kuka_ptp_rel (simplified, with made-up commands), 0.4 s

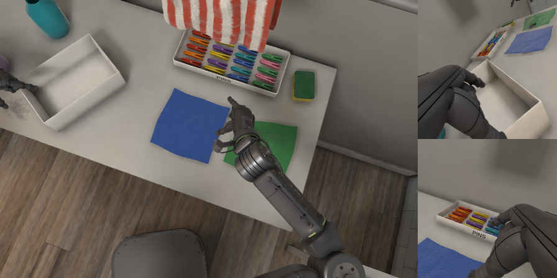R joints 23 83 -17 123 55 -52 79, 524 -336 163, 37 40 -84, 88 -44 18, 61, tips 13 -11 103, 13 89 104, 5 37 62, -8 34 56, -18 33 51. L joints 97 29 -104 32 150 -80 -66, 651 213 161, -12 -24 -96, -38 91 -17, 61, tips 13 10 103, 13 -89 104, 5 -37 63, -8 -34 56, -18 -33 50. Torso joints 678. Camera 269 -253 970, 24 -4 -97, -13 -99 1

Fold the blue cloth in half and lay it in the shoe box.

R: PTP_REL {A1 -0.60, A2 -1.21, A3 0.62, A4 -0.14, A5 2.46, A6 -2.37, A7 1.24}
R: GRIP(61.1)
